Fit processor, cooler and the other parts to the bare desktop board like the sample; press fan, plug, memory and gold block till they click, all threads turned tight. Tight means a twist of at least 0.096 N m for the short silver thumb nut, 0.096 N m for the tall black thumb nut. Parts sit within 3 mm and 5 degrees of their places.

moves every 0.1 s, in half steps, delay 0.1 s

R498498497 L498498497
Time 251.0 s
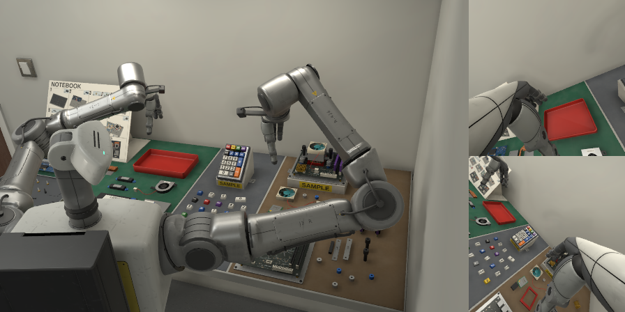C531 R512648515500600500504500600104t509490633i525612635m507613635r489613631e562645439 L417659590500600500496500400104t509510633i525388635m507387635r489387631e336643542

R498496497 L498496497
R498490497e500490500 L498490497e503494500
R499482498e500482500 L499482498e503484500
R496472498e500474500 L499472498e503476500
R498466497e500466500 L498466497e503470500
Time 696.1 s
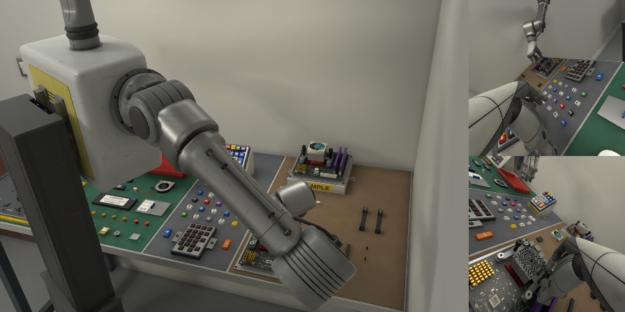C531 R520701486501600501487499599007t517534622i519567624m507547579r489544570e529614382 L444684570500600500424500565104t509510633i525388635m507387635r489387631e346610614

R500496497500418503500
R500496497500418503500
R502496499498416501500e565444599
R498494501498400501500
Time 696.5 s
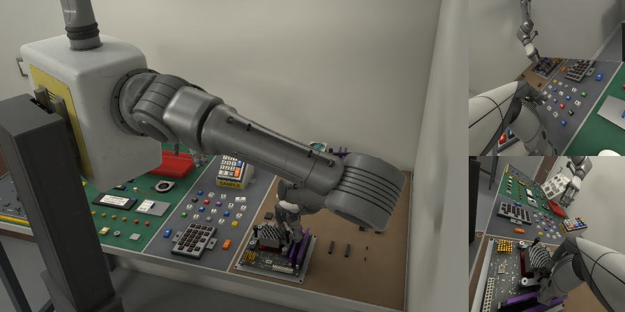C531 R521701486500600502441499580007t517535622i518567624m507547579r489543571e543599396 L444684569500600500424500565104t509510633i525388635m507387635r489387631e346610614

R493494500498384504500
R491494501498376504500i500499500
R494496502497374502500e526526617
R497496502497374500500m500500501
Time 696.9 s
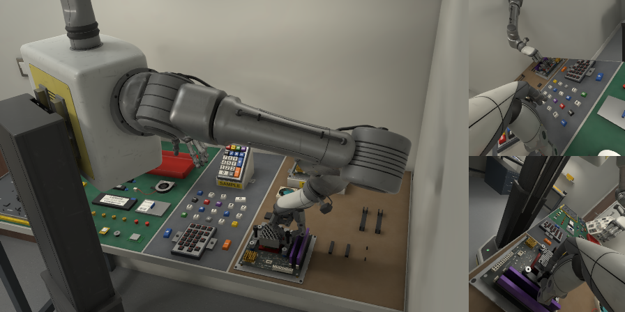C531 R520701486498600501402498518007t517535622i518567624m507547579r489543571e550599415 L444684569500600500424500565104t509510633i525388635m507387635r489387631e346610614

R496496501497374500500
R496498498497374500500e508510610
R496498498497374500500
R499498498499374498500
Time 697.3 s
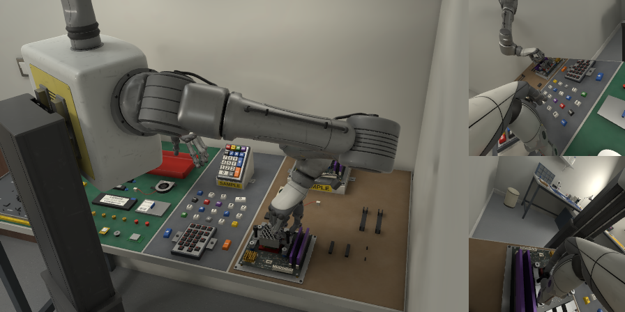C531 R520701486498600500423498436006t517535622i518567624m507547580r489543571e553603436 L444684570500600500424500565104t509510633i525388635m507387635r489387631e346610614

R499498498499376498500
R498498497499376498500
R498498497499374498500t500502500i500498500e494500559
R500498497500374497500t501505500i501495500
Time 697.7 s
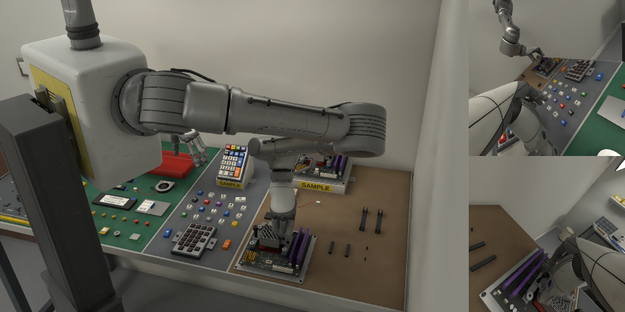C531 R520701486499600498500498400006t517535622i518567624m507547580r489543571e553604451 L444684570500600500424500565104t509510633i525388635m507387635r489387631e346610614

R500498497500382497500t501505500i501495500
R498498497499424498500t500501500i500495500
R498498497499468498500t500503499i500497499
Rt501509497i501492496m500500497r500500498
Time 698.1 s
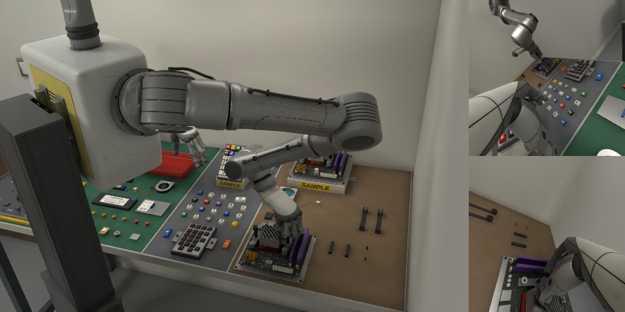C531 R520701486501600498568498427002t517537623i519564625m507547580r489543571e552603457 L443684570501600500424501565104t509510633i525388635m507387635r489387631e346610614

Rt502515494i503487492r500500497
R498498497500508500500t502516494i503486492m500500496r500500497e501490509
R498498497500548500500t502516494i503486493m500500497r500500497e501480519
R499498498502592499500t501516494m500500497r500500497
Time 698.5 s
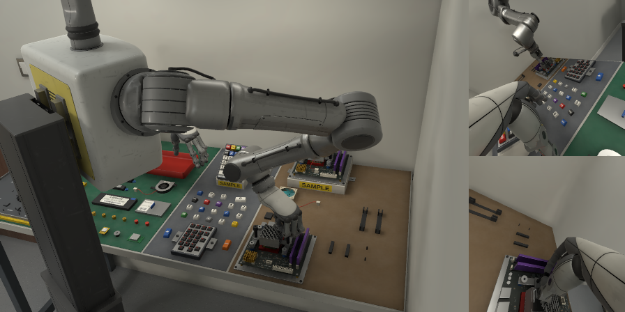C531 R520701486502600498569497428000t518538622i520562623m507547577r489543568e552602458 L444684570501600500424500565104t509510633i525388635m507387635r489387631e346610614

R500498500500618500500t501514495i501488494m500500497r500500497
R500498500501626502500t501515494i500487493m500500497r500501497
R500498500501626502500t502515494m500500497r500501497e506508436
R499498498500624500500t502515494m500500497r500501497
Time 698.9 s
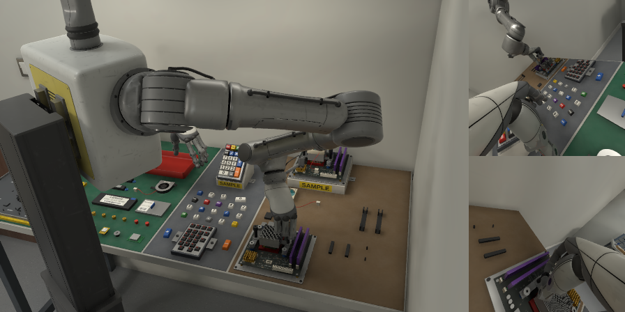C531 R520701486501600498503498400000t518539622i519562623m507547573r489544564e553601454 L444684570501600500424501565104t509510633i525388635m507387635r489387631e346610614

R499498498500624500500t502515494m500500497
R500498500501624502500t502515494m500501497r500501498
R500498500501624502500t502515494e498490405
R502498499503624500500t502515494r500502499
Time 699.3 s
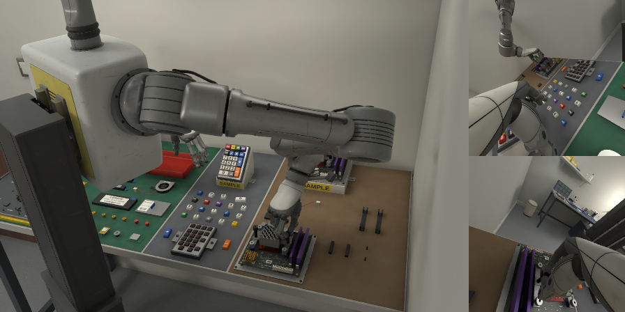C531 R520701486499600498418498442000t518539622i519562623m507548568r489545561e554601433 L444684570501600500424501565104t509510633i525388635m507387635r489387631e346609614

R502498499502624499500t502515494
R502498499502624499500t502515494e482478394
R502498499503622500500t502515494
R503498498503618500500t502515494
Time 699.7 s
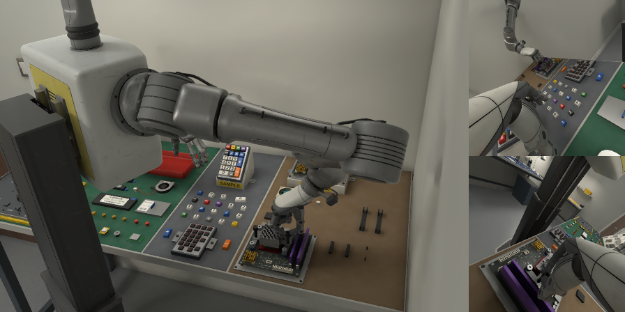C531 R520701486499600499401499515000t518539622i519562623m507548568r489547560e551598418 L444684569501600500424501565104t509510633i525388635m507387635r489387631e346610614

R503498498503606500500t502515494
R500498497503590498500t501514495i503486493e459514413
R499498498504582499500t501514495
R499498498504580499500t501514495
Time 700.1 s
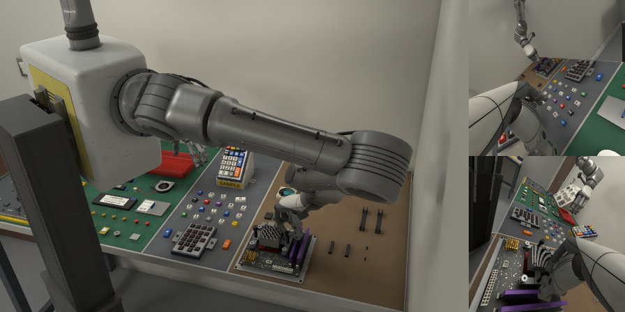C531 R520701486499600500443500582000t518539622i519563624m507548568r489547560e542600395 L444684570501600500424501565104t509510633i525388635m507387635r489387631e346610614

R498498497504580499500t501514494
R497498500503580498500t501515494
R497498500502592496500t501515494
R497498500499608496500t501515494
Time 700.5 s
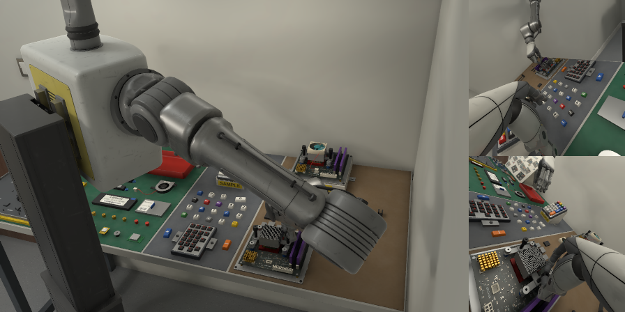C531 R520701486498600501488499599000t518539622i520562624m507548568r489547560e528615381 L444684569500600500424500565104t509510633i525388635m507387635r489387631e346610614

R499498498499622496500t501515494
R500498497501626494500t502515494e319670533
R500498497501628494500
R499498498499628496500e345642613
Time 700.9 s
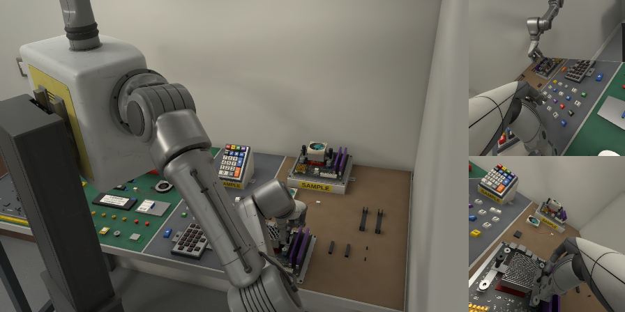C531 R520701486500600502563499578000t518539622i520562624m507548568r489547560e495646378 L444684569501600500424500565104t509510633i525388635m507387635r489387631e346610614

R499498498498626497500
R499498498496626498500e388594663
R499496498496622498500
R499498498496618498500t502514495i501489494e432548668
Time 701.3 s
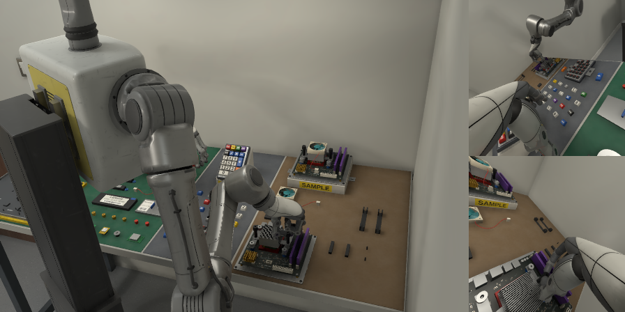C531 R520701486501600501600499501000t518538622i520561623m507548568r489547560e467671403 L444684570501600500424500565104t509510633i525388635m507387635r489387631e346610614

R499498498497588500500t501507498i500495498
R499496498497546500500t500501500i500501500
R499496496497482500500t500499500
R499496496499424498500e539482397
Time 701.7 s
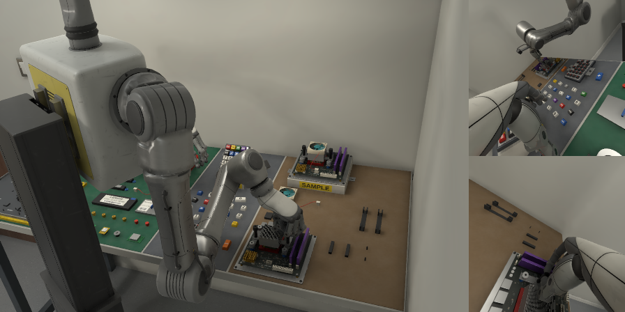C531 R520701486501600499583499444002t517538623i520562624m507548568r489547560e457677428 L444684570501600500424501565104t509510633i525388635m507387635r489387631e346610614

R501498494500388500500t500499499i500500499
R501498494500378500500t500498499i500501499e588438332
R499498496502376499500t499495500i499506500m500499502r500499502
R500498497503376500500t499495500m500499506r500498505e625390349
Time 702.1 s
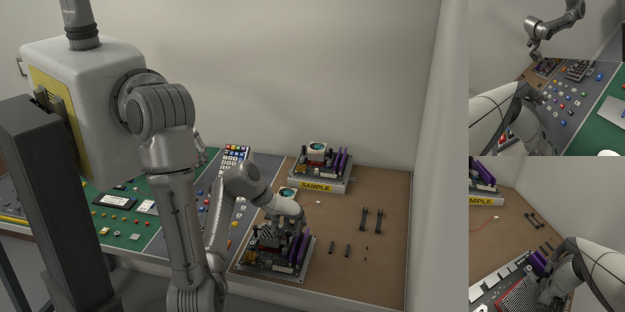C531 R520701486502600499600498505005t517535622i520564623m507548568r489547560e468670403 L443684569501600500424501565104t509510633i525388635m507387635r489387631e346610614

R499496498501376502500t500498500i499504500m500500506r500499506
R499496498502376503500i499501500m499500507r500499506
R500496500502376503500m499500506r500499505e673332446
R500496500502376503500r500498504
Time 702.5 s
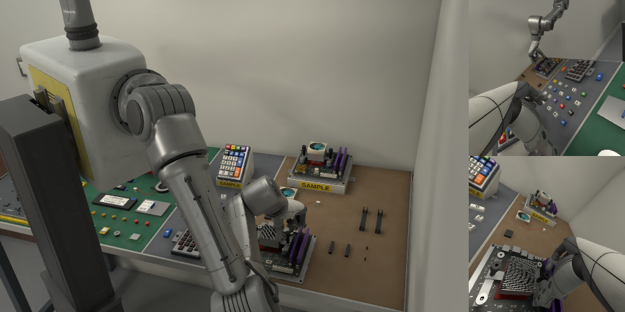C531 R520701486502600500560499580011t517532622i519569623m507548575r489545567e495646378 L444684570501600500424500565104t509510633i525388635m507387635r489387631e346610614

R502496499502386503500r500499503
R505494496502402503500m500500502e631364551
R505496496502412503500e604392565
R499496498502416503500
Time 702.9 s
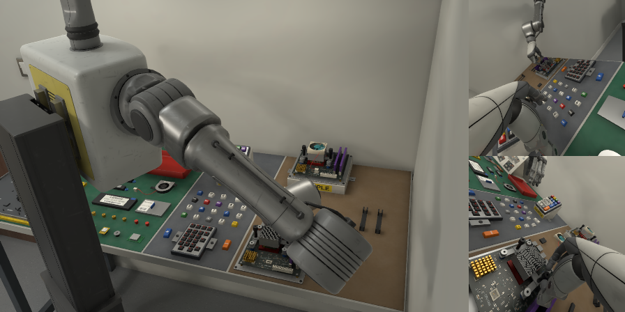C531 R521701486501600501486499599010t517532622i518569624m506547579r489543571e527615381 L444684570500600500424500565104t509510633i525388635m507387635r489387631e346610614

R500496500501416502500e590414600
R503496500498414501500
R497494502498400501500
R494492502498386501500
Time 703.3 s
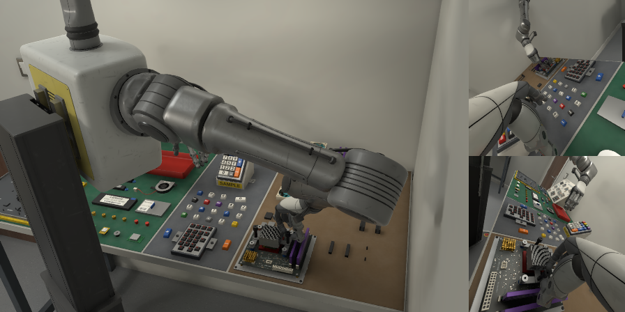C531 R521701486500600502434499575010t517532622i518570624m506547580r489544571e544599398 L444684569500600500424500565104t509510633i525388635m507387635r489387631e346610614

R492494503500376503500
R494496502497374502500
R494496502497376502500e523524620
R496496501497376500500
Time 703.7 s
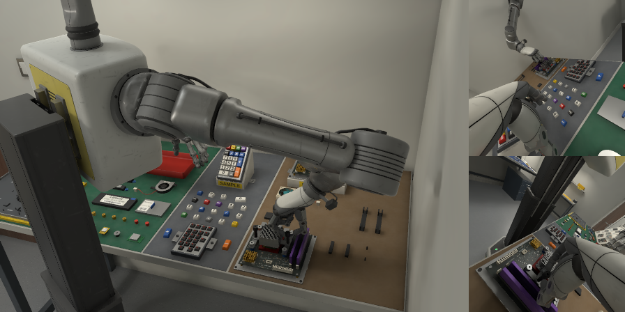C531 R520701486498600501400498502011t517532622i518570624m506547580r489544571e550602417 L444684569500600500424500565104t509510633i525388635m507387635r489387631e346610614

R497498502499376498500
R496500501499374498500e505514605
R494498499497374500500
R496498498498376497500e501494596
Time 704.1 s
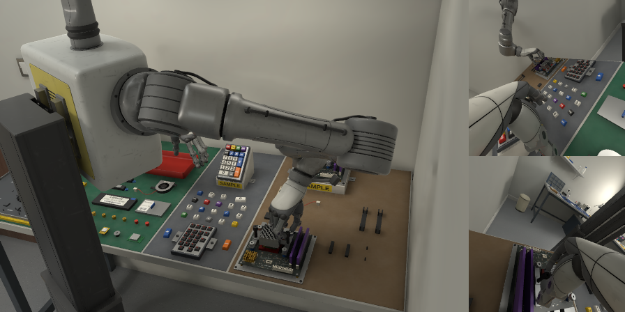C531 R520701486498600500433498426011t517532622i518570624m506547580r489544571e553605437 L444684570500600500424500565104t509510633i525388635m507387635r489387631e346610614

R498498497499376498500
R499498498499376498500
R498498497499376498500
R498498497500380497500e496476560
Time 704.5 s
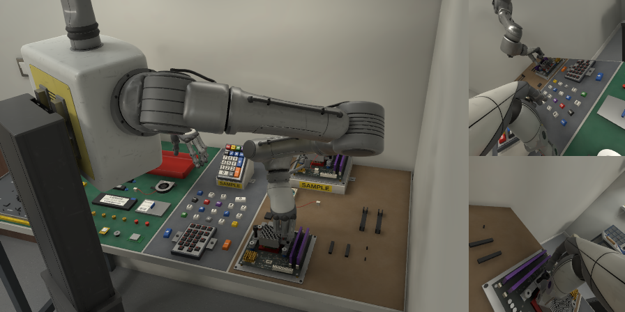C531 R520701486500600498512498401011t517532622i518570624m506547580r489544571e553604452 L444684570500600500424500565104t509510633i525388635m507387635r489387631e346610614

R498498497500412500500
R499498498500450500500e498480531
R498500497500480500500
R499498498
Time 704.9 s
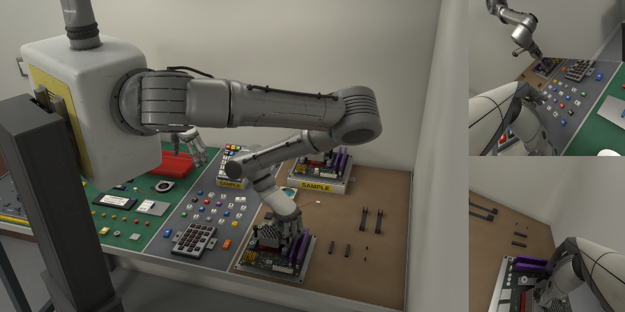C531 R520701486501600498569498428010t517532622i518570624m506547580r489544571e552600461 L444684570501600500424500565104t509510633i525388635m507387635r489387631e346610614

hold
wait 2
Rt500501500i499498500
Rt501505500i500495500
hold
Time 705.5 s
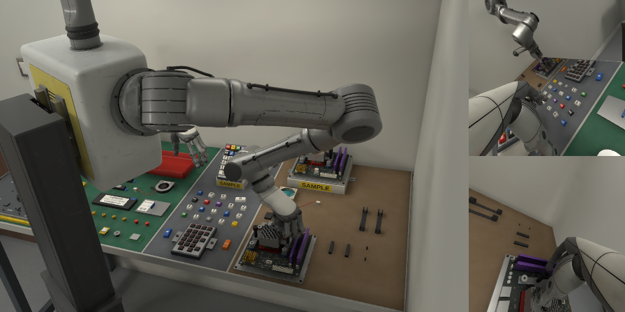C531 R520701486501600498570498429010t517532622i518569624m506547580r489544571e552600461 L444684570501600500424501565104t509510633i525388635m507387635r489387631e346610614

Rt501505500i501495500
Rt501505500i501495500
Rt500499500i500497500
Rt501512495i502488493m500500498r500500499
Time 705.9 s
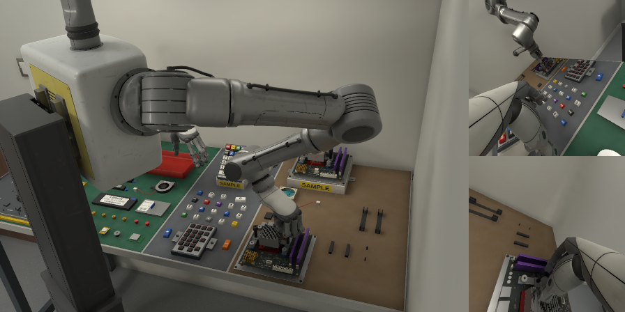C531 R520701486501600498570498429002t517537623i519565625m507547580r489544571e552600461 L444684570501600500424500565104t509510633i525388635m507387635r489387631e346610614

Rt503524489i505477485m500500496r500500497
R499498498500508500500t504533482i507470477
R499498498500546500500t504532483i507471479m500500497r500500497
R499498498499588498500t504532483i507471479m500500497r500500497
R500498500499610498500t504532483m500500497r500500497
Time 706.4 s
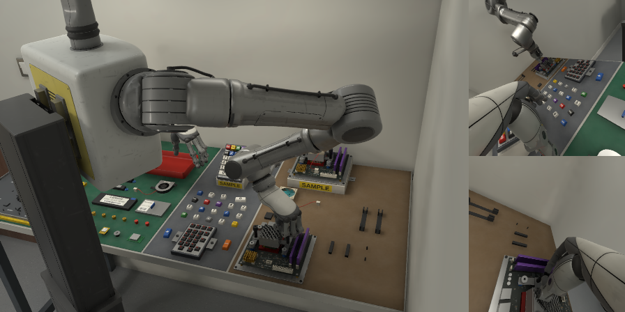C531 R520701486501600498561498421000t518539621i519563623m507547576r489544568e552600460 L444684570501600500424500565104t509510633i525388635m507387635r489387631e346610614

R500498500500616500500t504532483m500500497r500500497
R502498499502618499500t504531483i507470479m500500497r500501497
R500498497500618500500t504531483m500500497r500501497
R502498499500616500500t504531483m500500497r500501497
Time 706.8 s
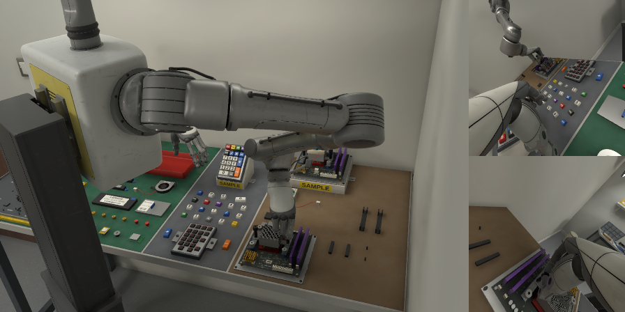C531 R520701486500600498476498403000t518540622i519563623m507547572r489544563e554601449 L444684570501600500424501565104t509510633i525388635m507387635r489387631e346610614

R502498499500616500500t504532483m500501497r500501498
R500498497500616500500t504531483e502488417
R502498496500618500500t504531483r500502499
R502498496502618499500t504532483
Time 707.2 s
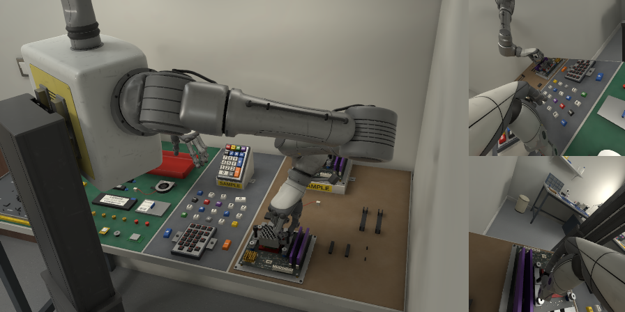C531 R520701487499600498418498442000t518540622i519563623m507548568r489545561e554600437 L444684570501600500424501565104t509510633i525388635m507387635r489387631e346609614

R502498496502618499500t504532483
R502498496503616500500t504532482e481480400
R502500493501614502500t504532481
R501502492502606499500t504532481
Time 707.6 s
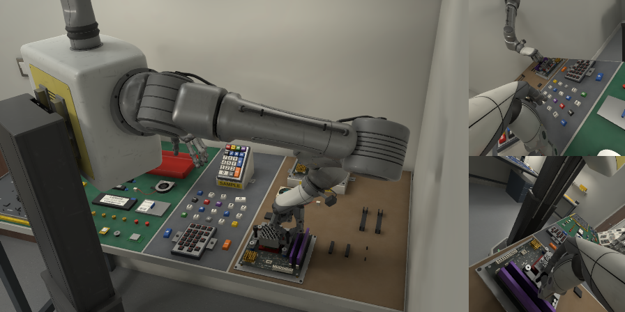C531 R520700487499600500402499520000t518540622i519562623m507548568r489547560e552597417 L444684570501600500424501565104t509510633i525388635m507387635r489387631e346610614

R501504492502596499500t504532481i506471480
R500504493503588500500t504532481e458524415
R498502494503582500500t504531481
R497502492503578500500t504532481
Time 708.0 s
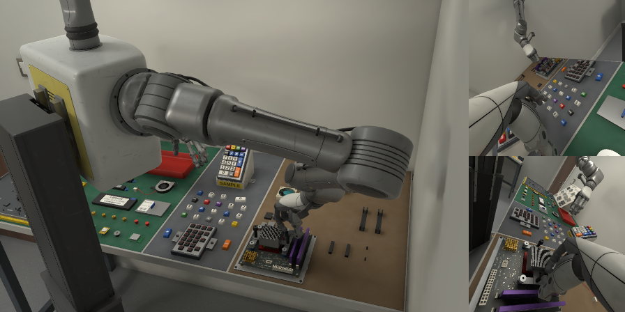C531 R521700487499600500437499578000t518540622i520562623m507548568r489547560e546596400 L443684570501600500424501565104t509510633i525388635m507387635r489387631e346610614

R495502494502580499500t504532481
R494502495502584499500t504532481
R495502496502590499500t504532481e367636426
R495502496502592499500t504532481
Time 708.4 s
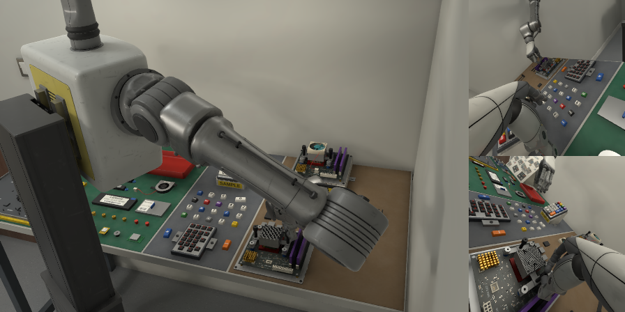C531 R521700486499600501495499600000t518540622i520562623m507548568r489547560e522620378 L444684569500600500424500565104t509510633i525388635m507387635r489387631e346610614

R495502496500592497500t504532481i506471479
R495502496500592497500t504532481
R495502496500592497500t504532481
R493504498499592498500t504532481
